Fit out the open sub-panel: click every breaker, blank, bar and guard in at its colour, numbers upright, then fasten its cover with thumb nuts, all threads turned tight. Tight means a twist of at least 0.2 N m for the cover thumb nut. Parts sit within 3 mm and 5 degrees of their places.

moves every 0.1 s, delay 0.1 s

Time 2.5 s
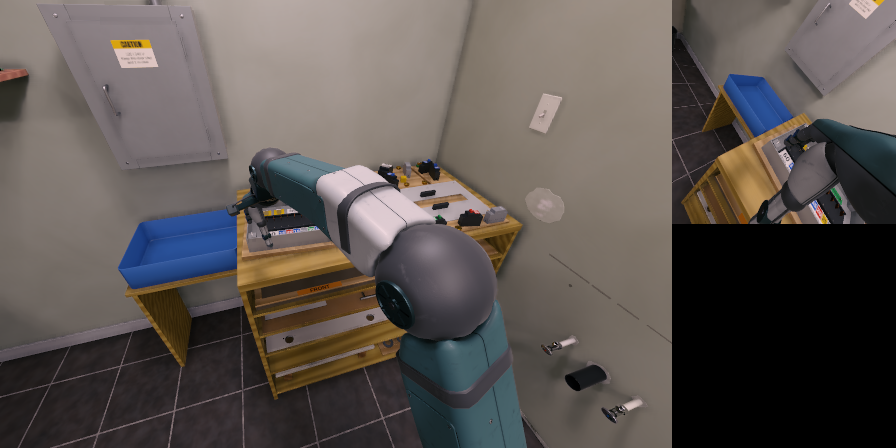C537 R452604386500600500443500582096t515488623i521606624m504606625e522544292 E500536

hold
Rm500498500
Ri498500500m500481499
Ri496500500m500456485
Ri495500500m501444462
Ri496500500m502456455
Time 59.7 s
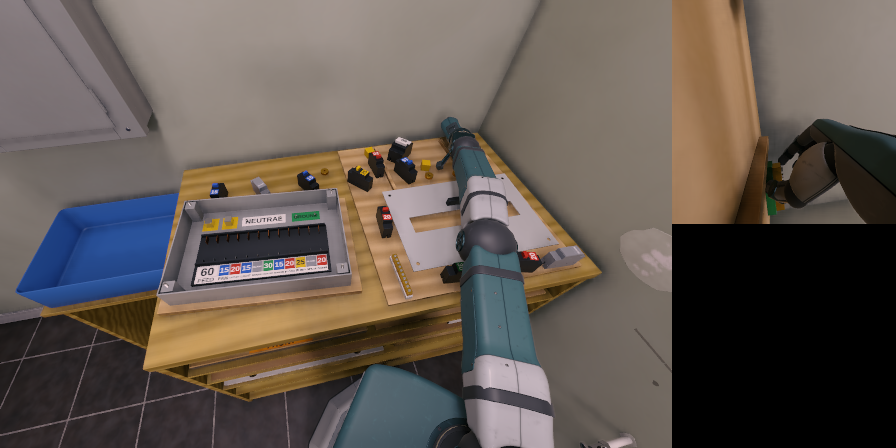C553 R605641461554563556463458583014t515526624i515568625m507543574e571607322 E529553

Rt500504501i500495500
Rt500504500
Rt500505500i500494500
Rt500505500i500494500
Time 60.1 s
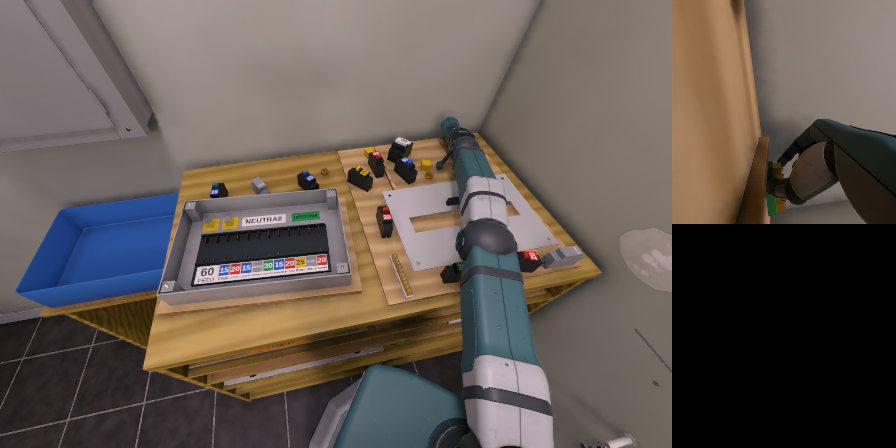C553 R605641461554563556463458583010t515529625i516564626m506543575e571608322 E529553

Ri500494500
Rt500500499i500497500
Rt500505498i501493498m500500499
Rt501512496i502488495m500500497
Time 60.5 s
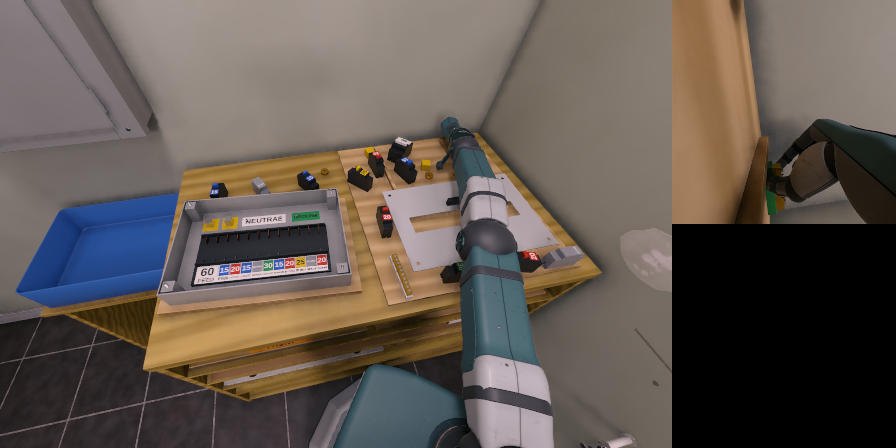C553 R605641461554563556463458583007t515530624i515561626m506543575e571608322 E529553

Rt502516495i503485494
Ri502487495m500500497
Rt503514496m500500497
Rm500500497
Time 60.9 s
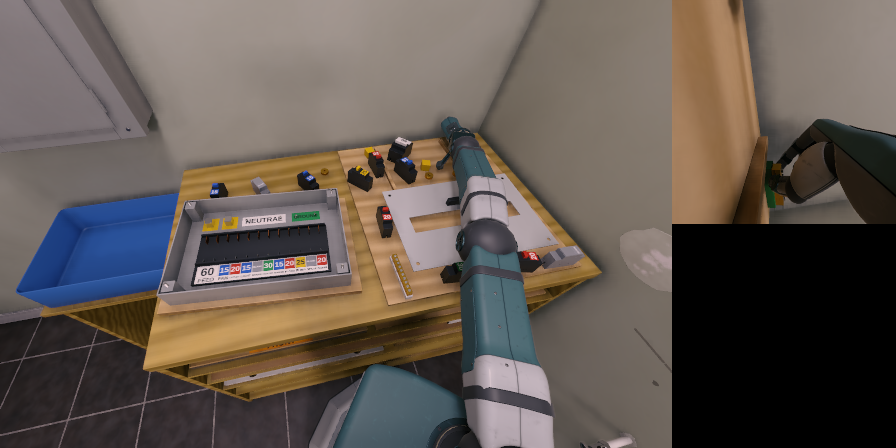C553 R605641461554563556463458583001t514534623i516557624m506544572e571608322 E529553

Rm500500497
R500501500m500500497
R500499498
R499497497m500500497
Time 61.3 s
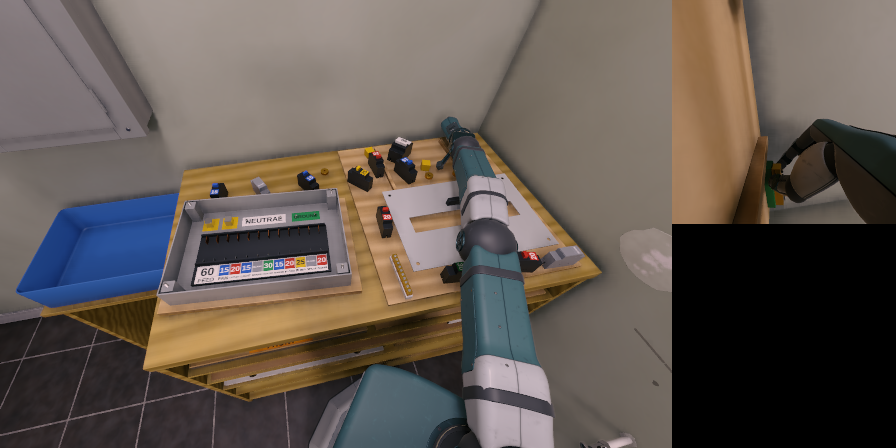C553 R605641461554563556463458583001t515534623i516557625m506544568e571607322 E529553

R499495496
R499494496t502514496i502488496m500500497
R499495497
hold
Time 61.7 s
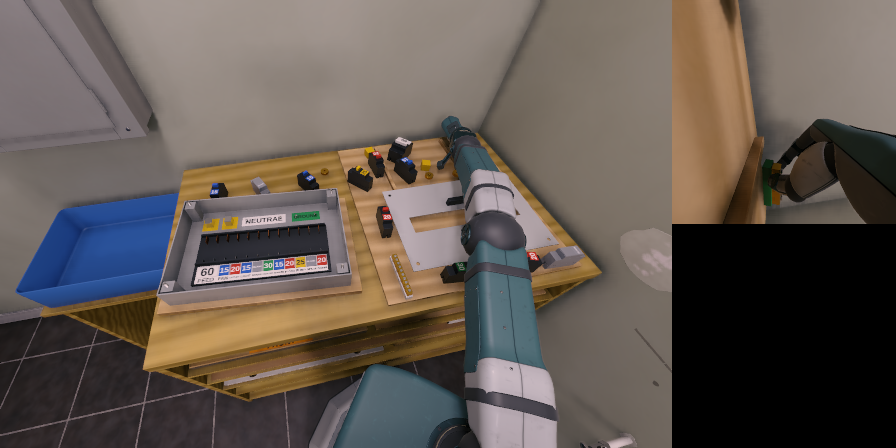C553 R604639459554563556463458583001t516534624i516557624m507544565e571601321 E529553

Rm500501498
hold
R501499498
R501499491499500500500
R502497483497500499500
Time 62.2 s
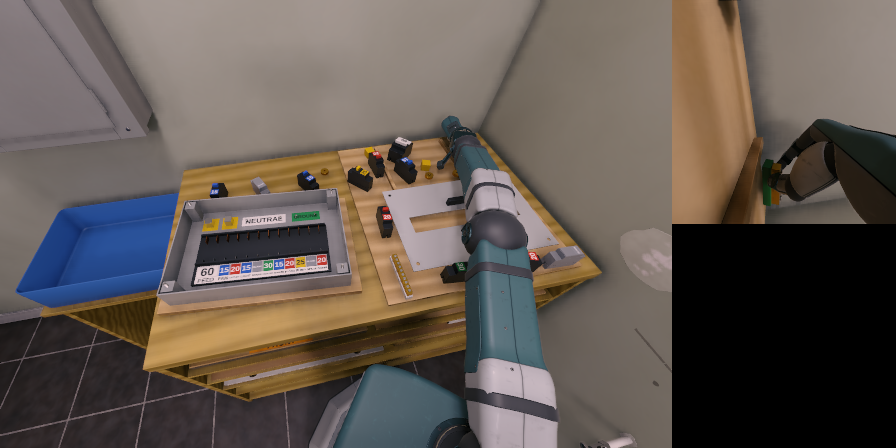C553 R604639459554563556463458583001t516534624i516557625m507545563e571599321 E529553

R503495475496501499500
R504496470495501499500
R504497467494501499500
R504497467494501499500
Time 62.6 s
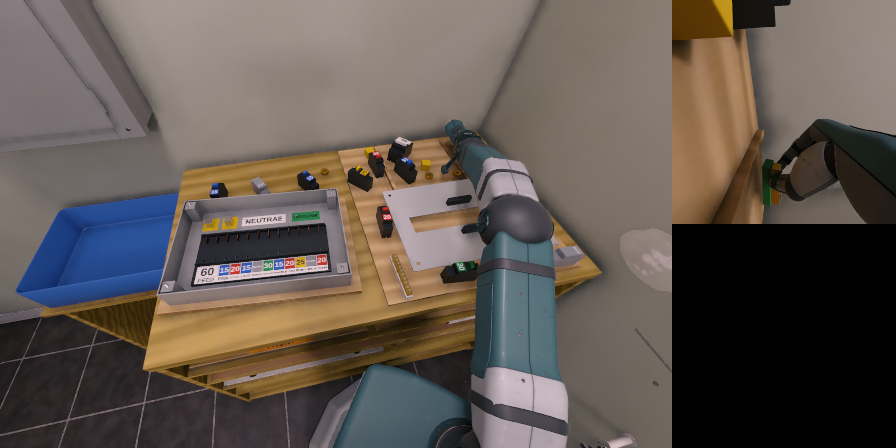C553 R605638449555565553463462585001t516534624i516557625m507545563e571583316 E529553

R505497467494501499500
R505498467494501499500
R505499467493501499500
R505501468493501500500
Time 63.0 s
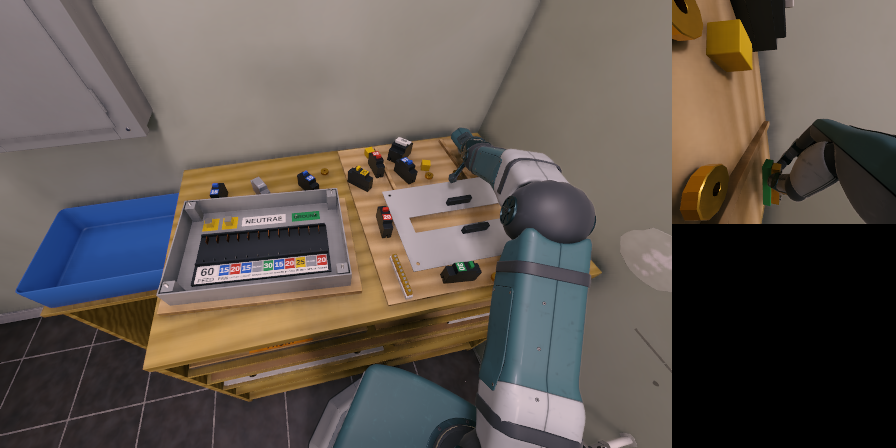C553 R607637435557568547463470588001t516534624i516557625m507545563e571569308 E529553

R504502473494501500500
R503504480495500500500
R503507489
R502508495499500500500
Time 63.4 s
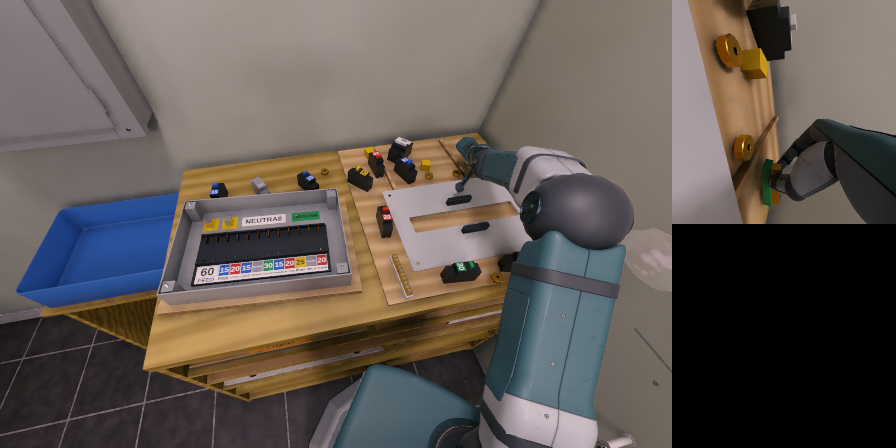C553 R608638424558571541464477590001t516534624i516557625m507545563e571561303 E529553

R501506499
hold
hold
hold
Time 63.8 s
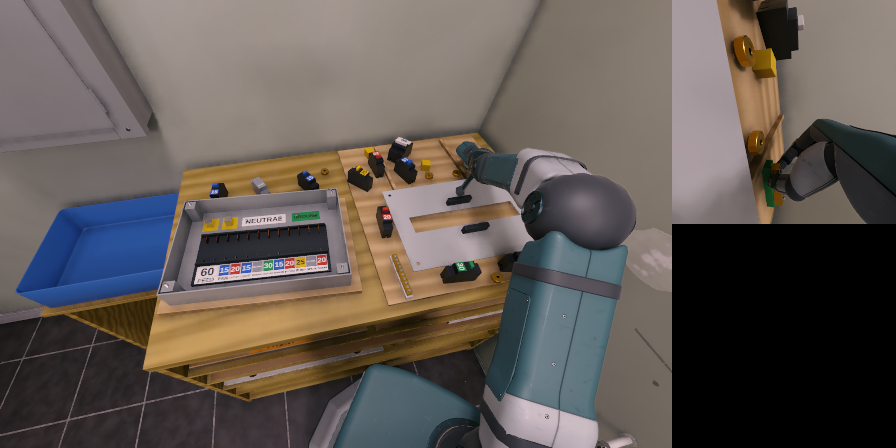C553 R608641422558571540464478591001t516534624i516557625m507545563e571562303 E529553

R500500500t500507498i501494498
Rt501500500i500499500
Rt500498500i500502500
Rt500496500i499504500
Rt500493500i499509500m500500502
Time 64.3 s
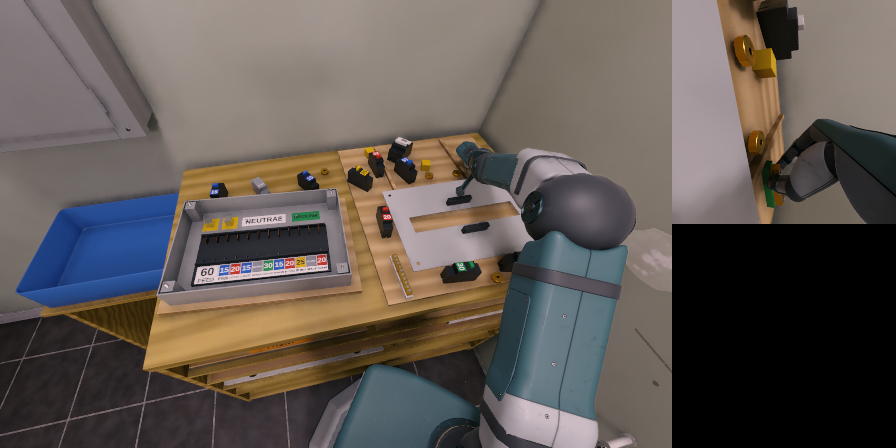C553 R608641422558571540464478591004t516533624i516558625m507545563e571562303 E529553

Rt500493500i499510500m500500504
Rt500495500i500507500m500499504
Rt500498500m500499507
Rm500500504
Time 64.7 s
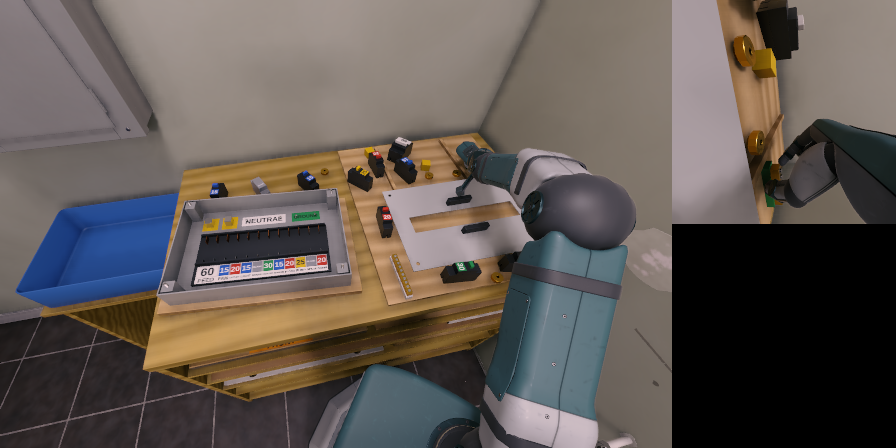C553 R608641422558571540464478591015t515526624i515568625m507544567e571562303 E529553

Rm500501504
Rm500500502
Rm500500502
Rm499500502
hold
Rm500500502
R500497500
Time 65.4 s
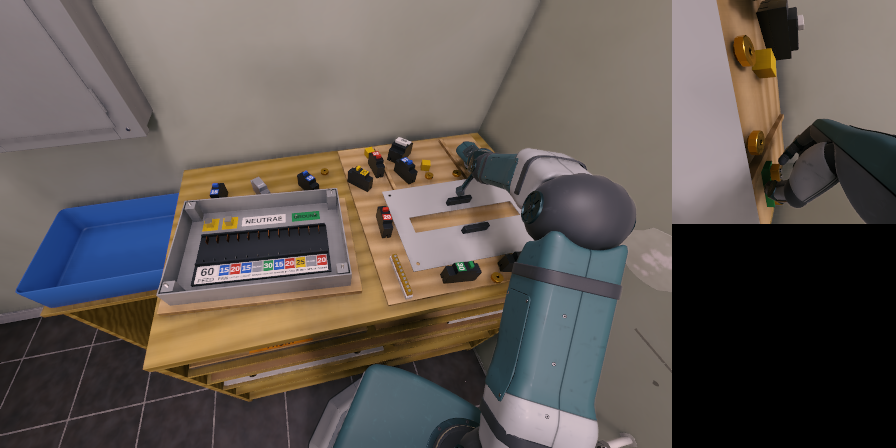C553 R608641422558571540464478591016t515525624i516568625m506544572e571562303 E529553

R500491500
R504487501497501503500t500499500i500501500m500499501
R510485503491504507500
R516488506486506511500
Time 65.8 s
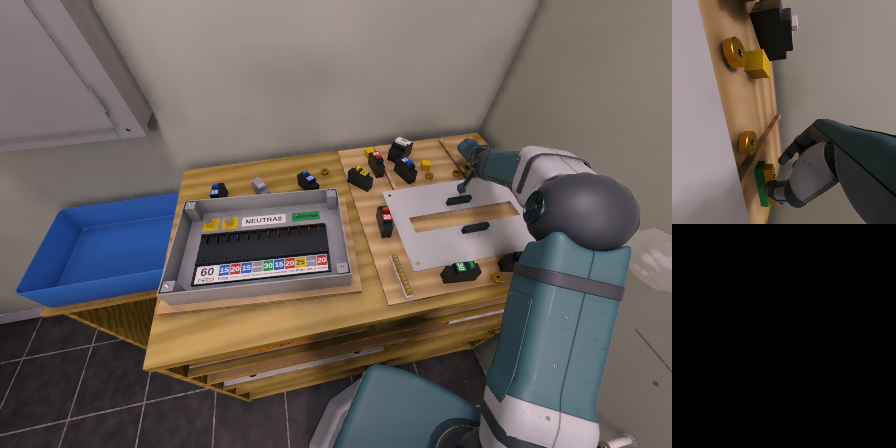C553 R609637422557573538465479591016t515525624i516568625m507544574e571561302 E529553

R519492507483508514500
R518496506484508513500
R513498504488506509500
R507499501494504505500
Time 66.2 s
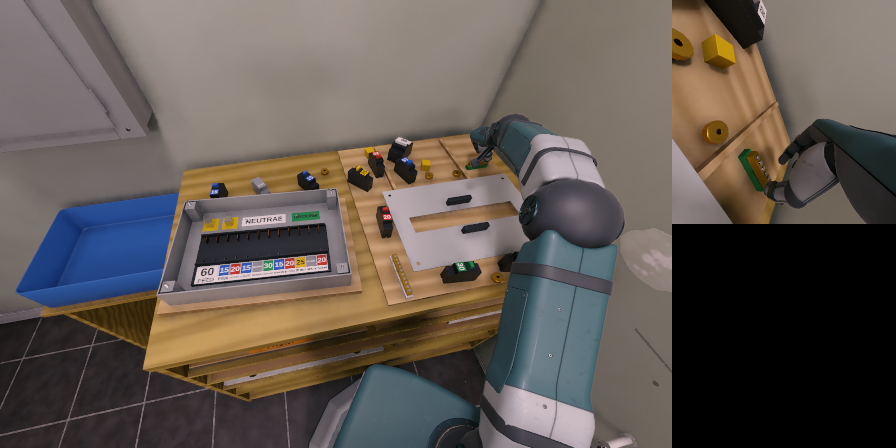C553 R615634424547586518476493597017t515524624i516569625m506543575e575569307 E529553

R503500500498502502500
hold
R500500500
hold
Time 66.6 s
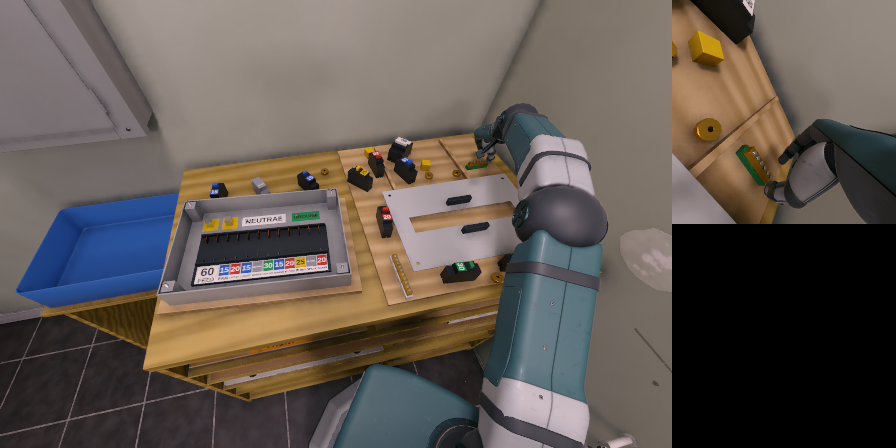C553 R617634424542590508481500598017t515524624i516569625m506543575e576573309 E529553

R497503499500499499500
R492510498500497498500
R490514498500497498500
R494515499
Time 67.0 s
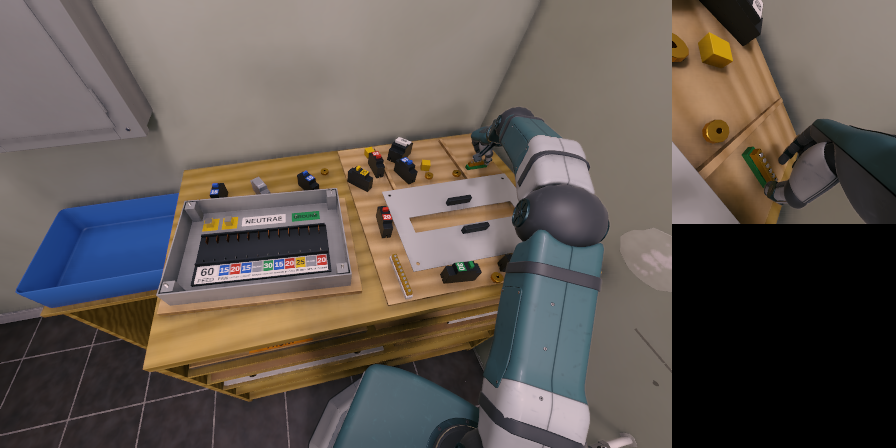C553 R615637424543590510478500598017t515524624i516569625m506543575e576572309 E529553

R498512500
R499507500
hold
hold
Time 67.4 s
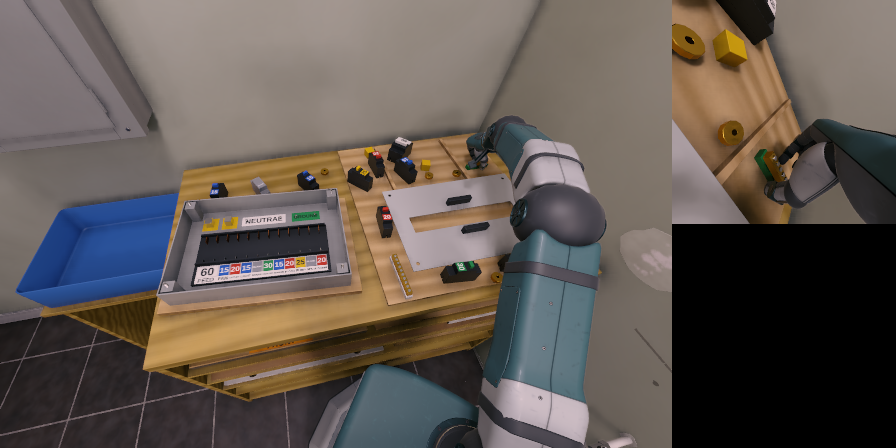C553 R614641424544589510477500597017t515524624i516569625m506543575e575572309 E529553

Rt500505500i500497500
hold
Rt500505500
Rt500504500i500497500
Rt500504500i500497500
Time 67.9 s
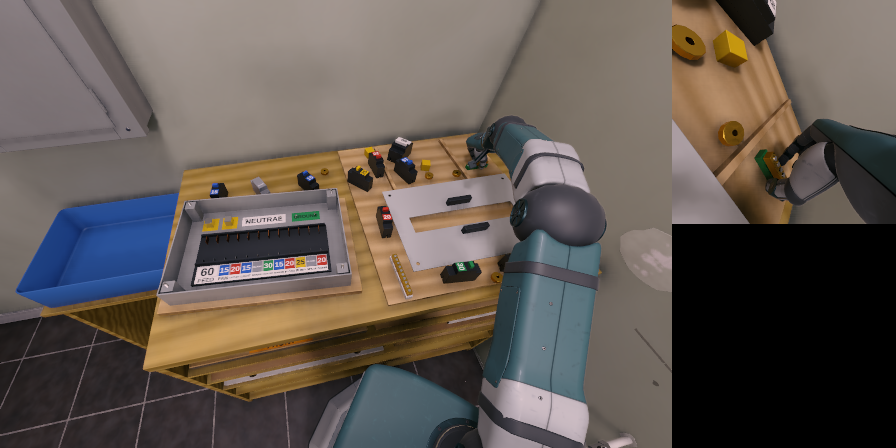C553 R614641424544589510477500597011t516529624i516566625m506543574e575572309 E529553

Ri499497500
Rt500504500i500496500
Rt500504500i500496500
Rt499504500i500496500
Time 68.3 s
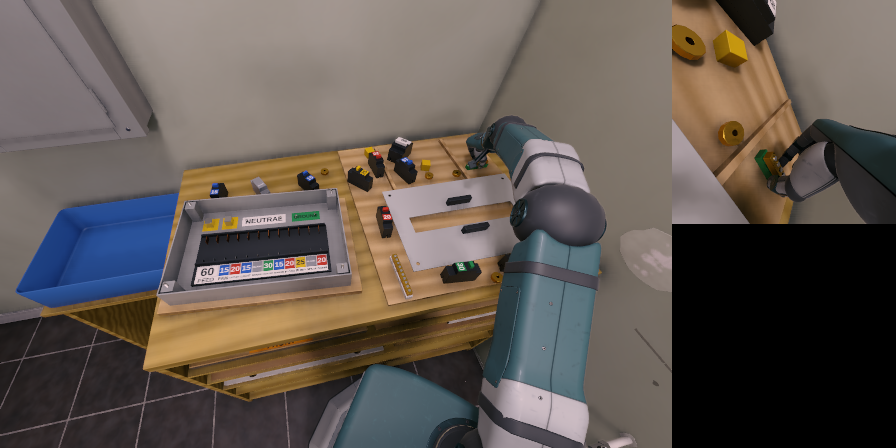C553 R614641424544589510477500597005t516533624i515563625m506543574e575572309 E529553

Rt499504500i500496500
Rt499500500i500496500
Rt500503499i500498499m500500499
Rt501507498i501494498m500500497
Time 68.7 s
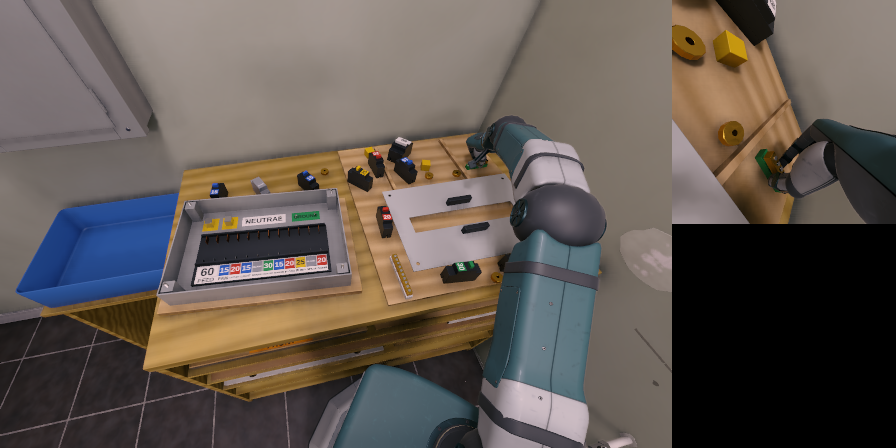C553 R614641424544589510477500597001t515535625i515560626m506543574e575572309 E529553

Ri501495498
Rt501508498i501494499m500500497
Rt501507498m500500497
Ri501494498m500500497
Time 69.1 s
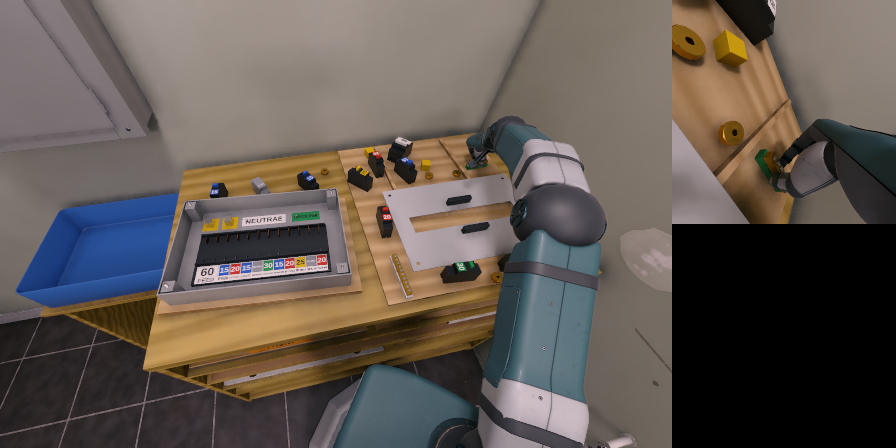C553 R614641424544589510477500597000t515536624i516559625m506543571e575572309 E529553

Rm500500497
hold
R501500500500502502500m500500497
R501501500499505505500
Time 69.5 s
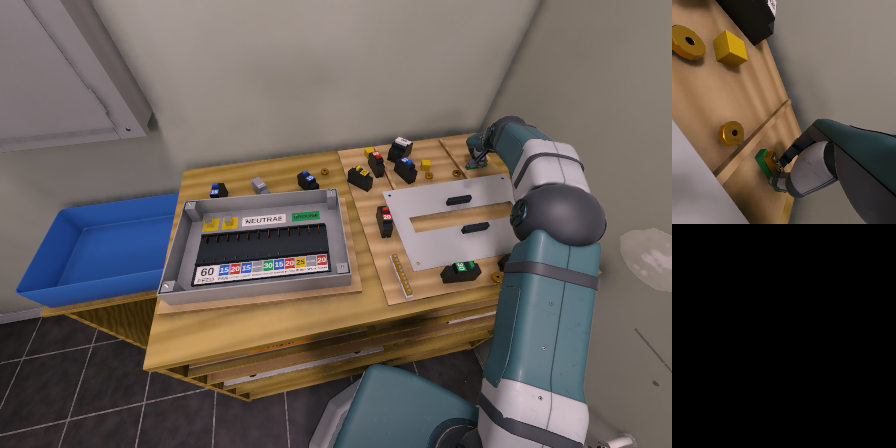C553 R614641424543590510478500597000t515537624i516559625m507543568e575572309 E529553

R502501501499510510500
R503500502499517515500m500501498
R504500502499522519500
R504500501500524520500
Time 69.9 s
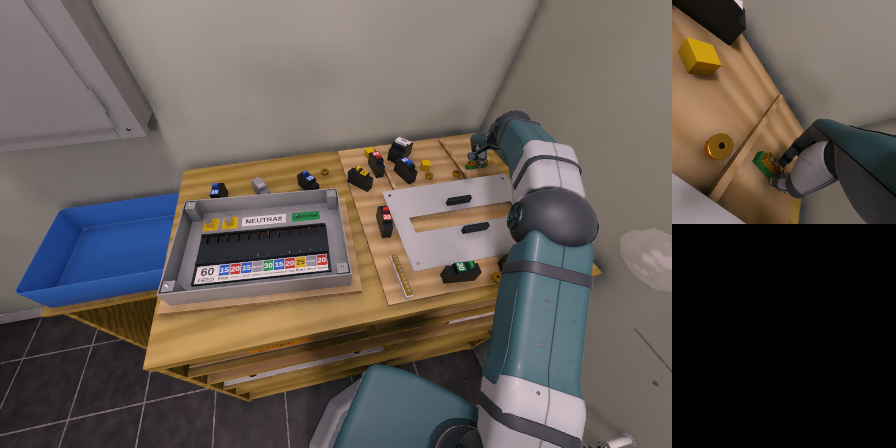C553 R614641424528596502496499600000t515536624i516559625m507544565e576576311 E529553

R504501500502526520500
R505501499504526519500
R505501499506526518500
R504501498508526517500
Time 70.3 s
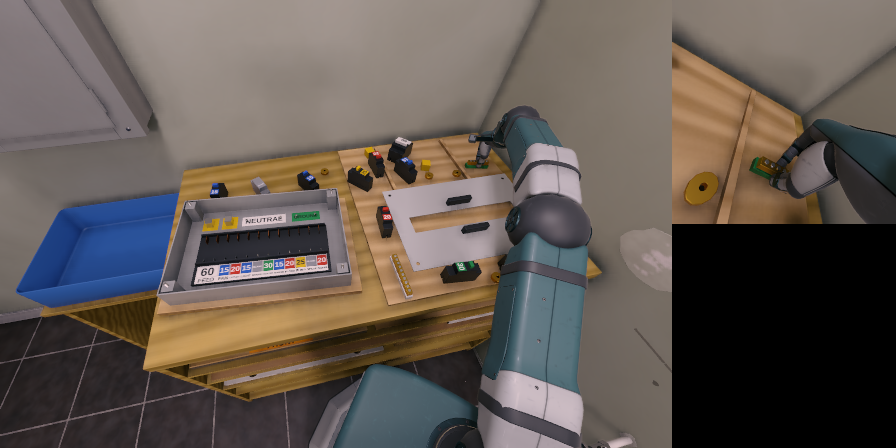C553 R615641424501600500533500594000t514536624i516559625m507545565e579581312 E529553

R503502498510526517500t504507498
R503502497511526517500
R502503496513525516500
R502503495515523516500
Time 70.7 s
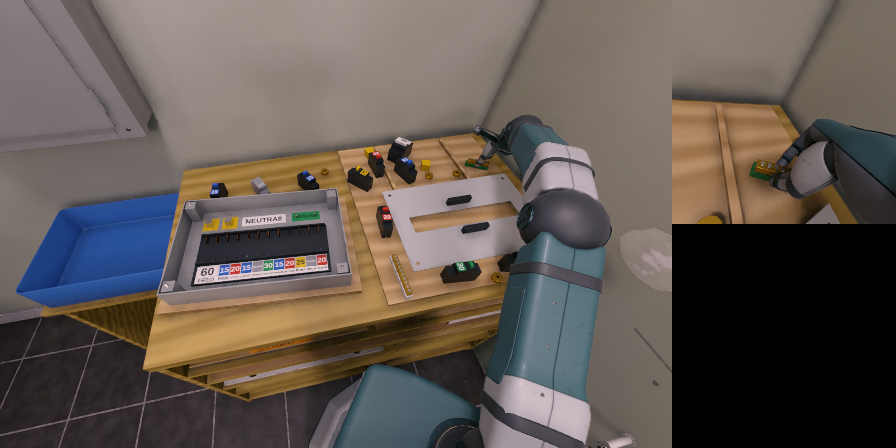C553 R615641424479596519566500575001t514536624i516559625m507545565e579575309 E529553

R502503495518522515500
R502504496520520514500
R501504496518516512500
R500503496513511508500
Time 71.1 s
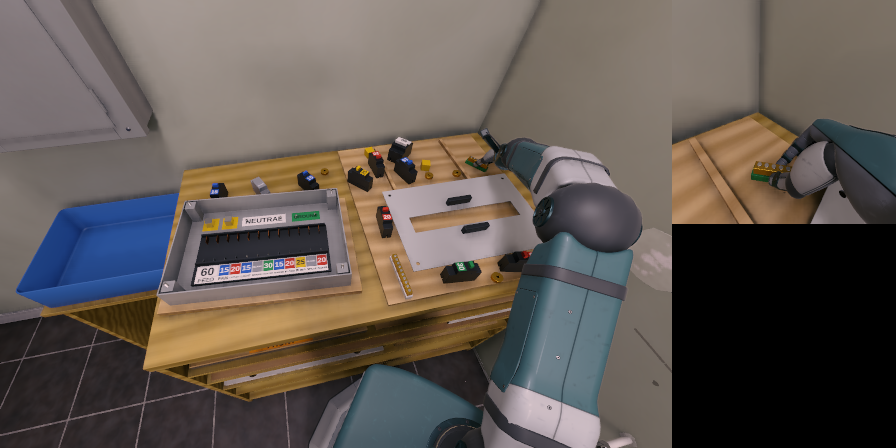C553 R615642423470581550586499552001t515536624i516560625m507545565e578567305 E529553

R500502498508506505500t501503499i500497499
R500501499t499500500i500499500
R500500500t500498500i500502500
Rt500497500i500503500
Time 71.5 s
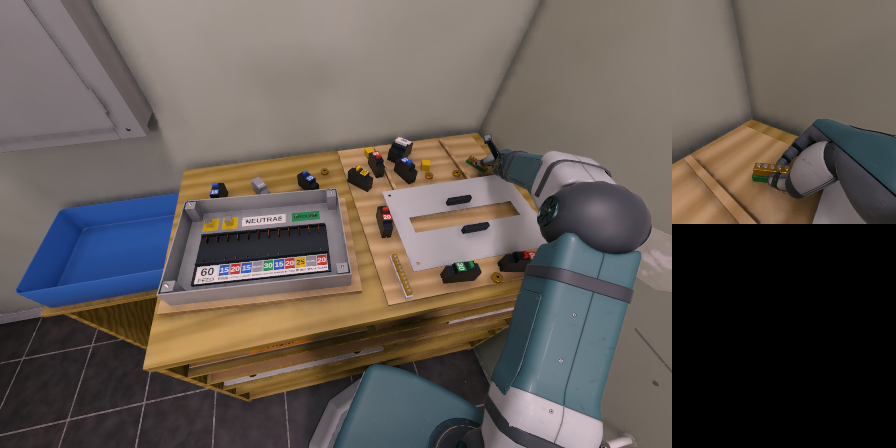C553 R615642423470574560589500545002t515536624i516560625m507545565e578565303 E529553

R500499501498497496500
R499498502493491489500
R499497502490486485500t500497500i499500500m500500502
R499497502489484483500m500498504
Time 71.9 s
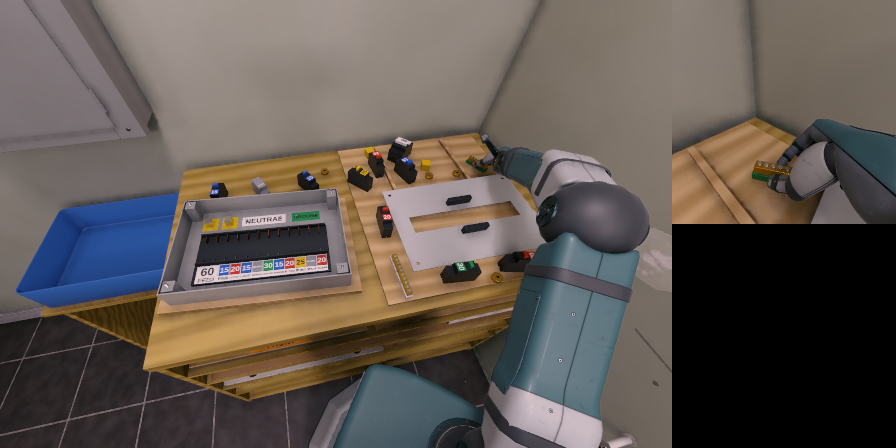C553 R615641423472580553585495553006t515533624i516563625m507545565e578565303 E529553

R499498503489484484500m500499503
R498498503489483484500m500500502
R498498502491487487500m500500502
R499499501496493494500
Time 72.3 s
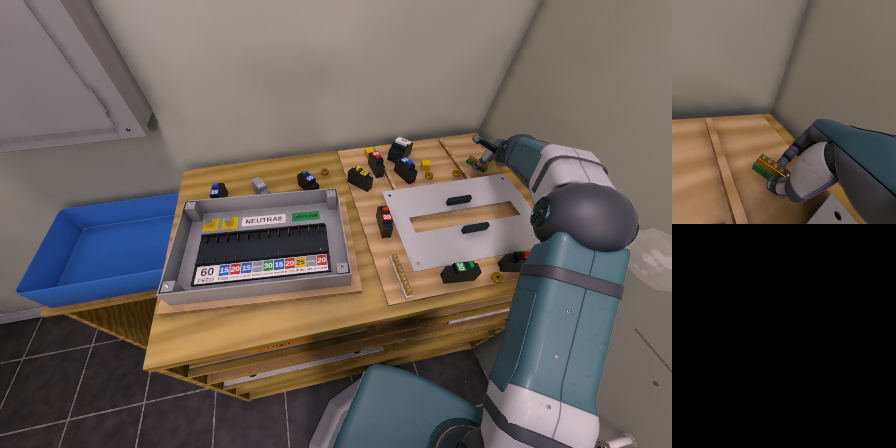C553 R615641423481592536570487570007t515531624i515563625m507543568e578567305 E529553

R500500500m500500502
Rm500500502
hold
R501499500500502503500m499500502
R502500501499506507500m499500502
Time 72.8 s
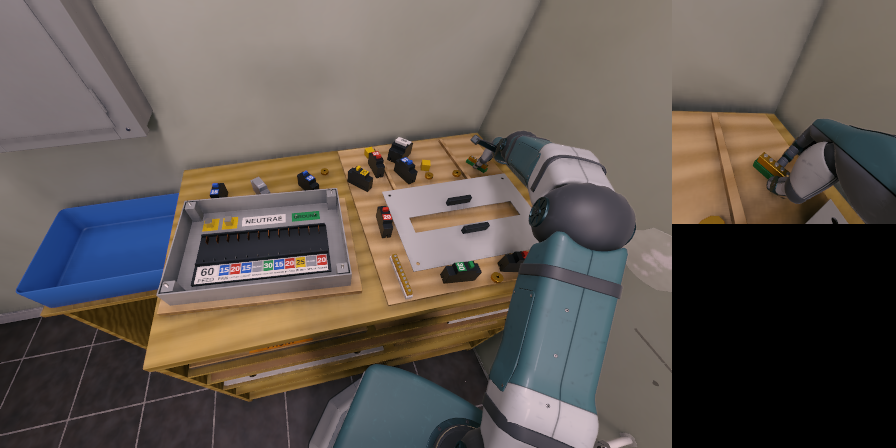C553 R615641423484594531565486575007t515531624i515563625m507543571e578568305 E529553

R502500501498509511500m500500502
R502500501498510512500m500500502
R502500500499508509500
Rm500501502
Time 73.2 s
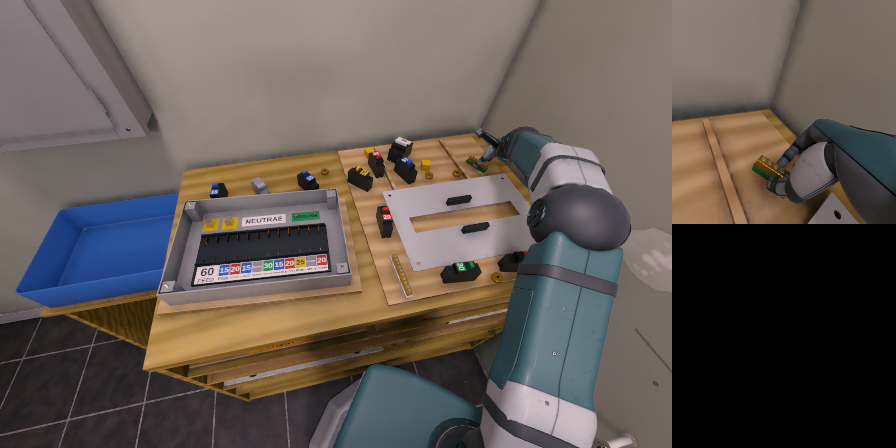C553 R615641424476592531574497567007t515531624i515562625m506543573e579570306 E529553

R501500500500501501500
hold
Rt500505500i501496500
hold
